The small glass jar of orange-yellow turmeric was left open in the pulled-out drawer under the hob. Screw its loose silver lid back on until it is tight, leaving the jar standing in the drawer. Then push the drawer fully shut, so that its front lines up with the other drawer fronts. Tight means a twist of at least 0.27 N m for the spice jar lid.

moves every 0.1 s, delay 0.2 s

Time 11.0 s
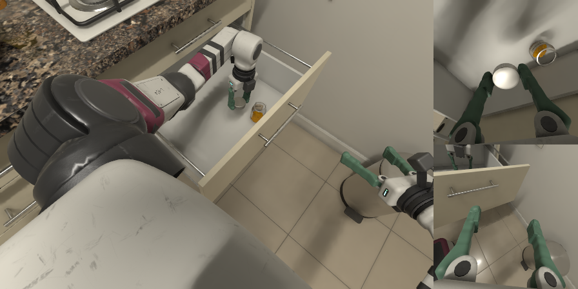C564 R590611299489550586599500513090e575612204 L523648366497600492581507559047e479592329

L529459510502469501500
L529458510502469501500
L528458510503469501500
L528459509504469500500
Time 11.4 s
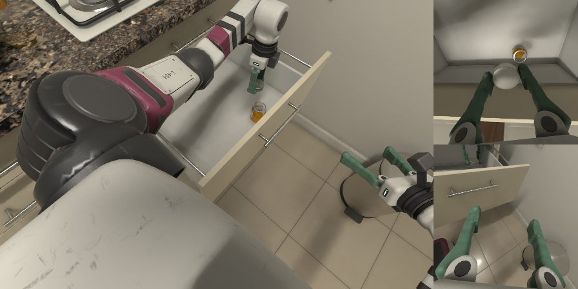C564 R590611299489550586599500513090e575612204 L536630371498600493545507589047e490581334

L524464507503472500500
L520469505503477500500
L514477504503483500500
L509485503502489500500
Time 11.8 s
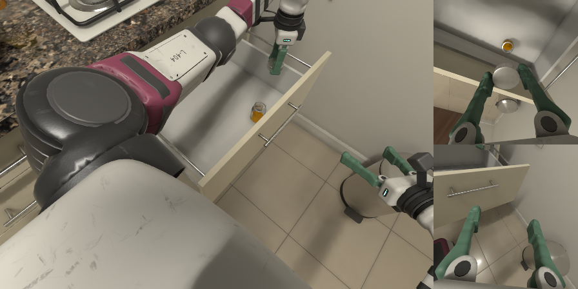C564 R590611299489550586599500513090e575612204 L547613374500600498503502600047e501566337

hold
L501498500500498500500
L500500500
hold
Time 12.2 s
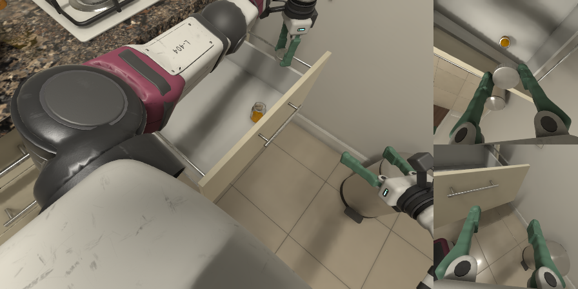C564 R590611299489550586599500513090e575612204 L550607375500600500488500599047e505559337

hold
R500503500e500503500 L500503500e499504500
R500509500e500509500 L500509500e499510500
R500515500e500515500 L500515500e500516500
R500520500e499519500 L500520500e500520500
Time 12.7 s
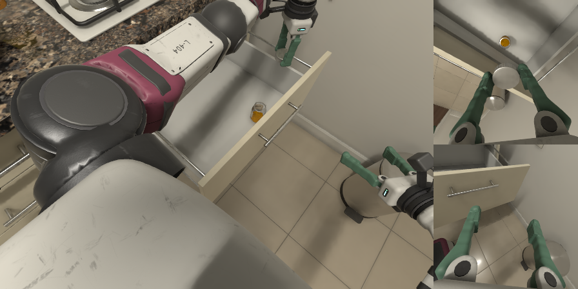C564 R590611299489550586599500513090e575612204 L551607375500600500488500599047e505559337

R500525500e497522499 L500525500e500522500
R500526500e497522499 L500526500e500523500
R500522500e499521500 L500522500e500522500
R500520500e500520500 L500520500e500521500
